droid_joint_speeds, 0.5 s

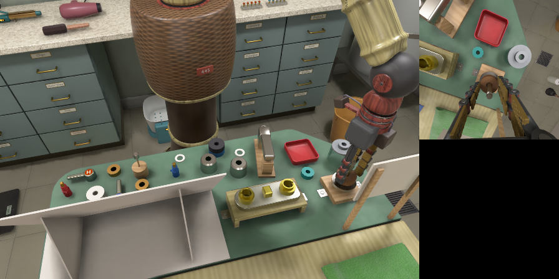R joints -13 51 24 60 0 44 0, 743 162 80, 0 0 -100, -23 97 -1, 44. Torso joints 402. Base. Camera 1041 -315 682, -65 25 -72, 39 92 -3

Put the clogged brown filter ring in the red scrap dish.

[0.00, -0.25, -0.03, 0.13, 0.00, 0.14, 0.02, 0.69, 0.000, 0.000, 0.000, 0.000]
